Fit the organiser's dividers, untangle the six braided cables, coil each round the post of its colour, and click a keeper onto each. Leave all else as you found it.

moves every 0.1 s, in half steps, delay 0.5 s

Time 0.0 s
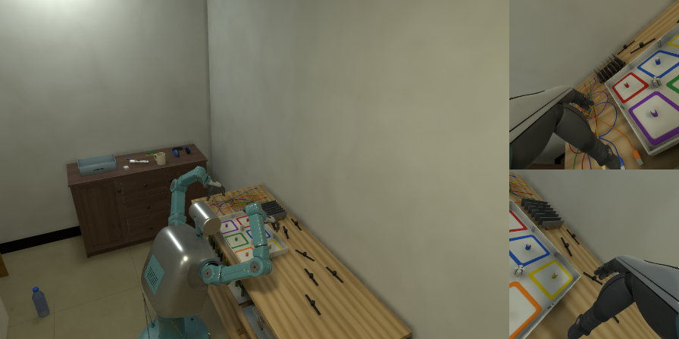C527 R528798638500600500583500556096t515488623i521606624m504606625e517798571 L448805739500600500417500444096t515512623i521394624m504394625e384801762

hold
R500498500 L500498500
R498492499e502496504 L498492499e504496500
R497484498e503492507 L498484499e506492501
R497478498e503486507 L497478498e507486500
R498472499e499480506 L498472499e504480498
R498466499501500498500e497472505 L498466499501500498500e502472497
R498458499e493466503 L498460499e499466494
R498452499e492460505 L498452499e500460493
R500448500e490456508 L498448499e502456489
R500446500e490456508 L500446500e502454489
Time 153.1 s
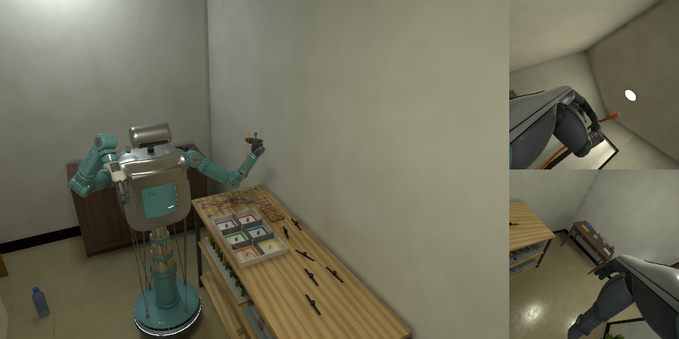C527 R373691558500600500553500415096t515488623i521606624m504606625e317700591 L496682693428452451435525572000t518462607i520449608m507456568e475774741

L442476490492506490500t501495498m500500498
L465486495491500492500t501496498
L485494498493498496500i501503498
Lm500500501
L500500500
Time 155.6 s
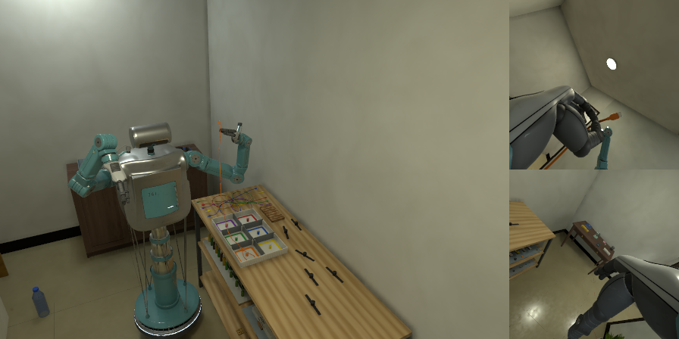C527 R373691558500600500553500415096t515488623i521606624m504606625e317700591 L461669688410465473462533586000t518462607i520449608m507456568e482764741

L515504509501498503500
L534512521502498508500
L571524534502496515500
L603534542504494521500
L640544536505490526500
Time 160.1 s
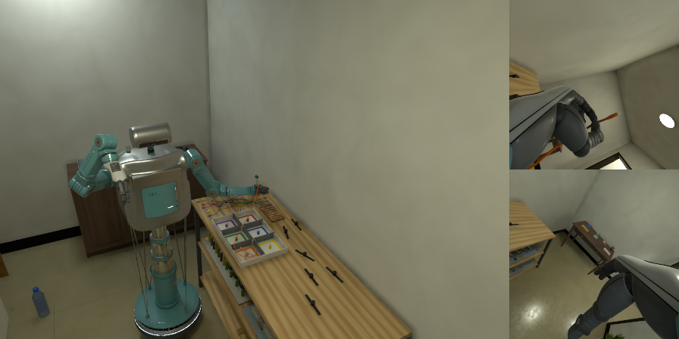C527 R373691558500600500553500415096t515488623i521606624m504606625e317700591 L527764697466437430412495548000t518461607i519448608m507455565e450794745

Lt500496498
Lt500497498i500503498m500501501
Lm500501502
hold
Lm499500502
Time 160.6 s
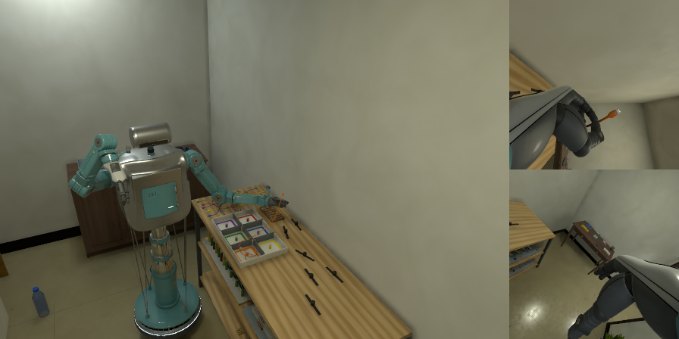C527 R373691558500600500553500415096t515488623i521606624m504606625e317700591 L549771678500434425407472525000t518461607i519448608m507455565e455794731

hold
Lm500500501
hold
hold
hold
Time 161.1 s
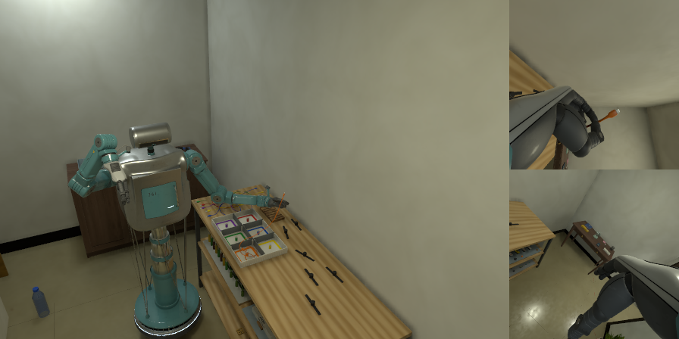C527 R373691558500600500553500415096t515488623i521606624m504606625e317700591 L550771678502434425407470523000t517462607i519448608m507456566e454795730

hold
hold
L510502480503502502500
L520504456508502502500
L527508414514506504500
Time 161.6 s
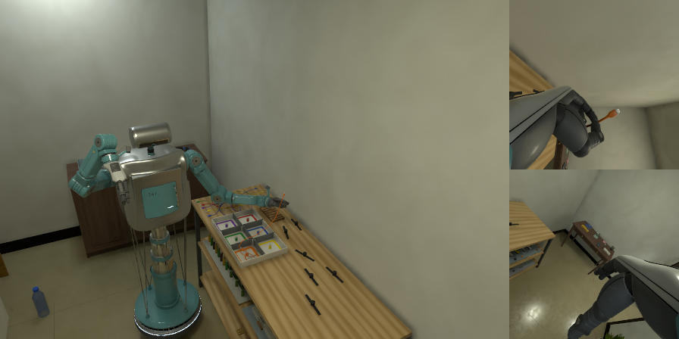C527 R373691558500600500553500415096t515488623i521606624m504606625e317700591 L550771678502434425407470523000t517462607i519448608m507456567e454795730

L529516372520508505500
L515520331526510504500e549460427
L489524303529512502500e539460414
L449528300532512498500i501504498e514474417
L412530307533514492500t501496498
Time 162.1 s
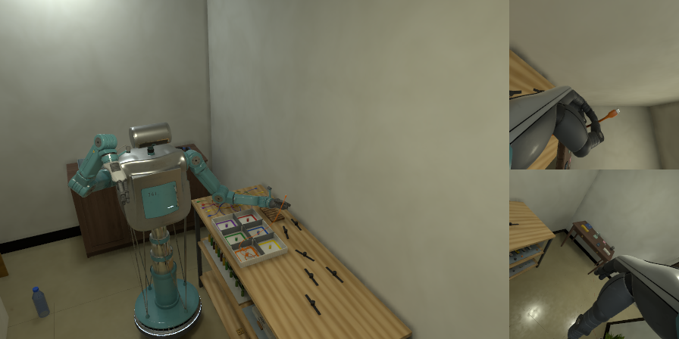C527 R373691558500600500553500415096t515488623i521606624m504606625e317700591 L553771672502437422408469523000t517462607i519448608m507456567e457793729

L371536332530514486500m500500499
L342538360527516483500t501495498i501505498m500499498
L318546402520516482500t500496498i500504498
L310548442515518483500e450546547
L314554489510518487500i500503498m500501501e454546575
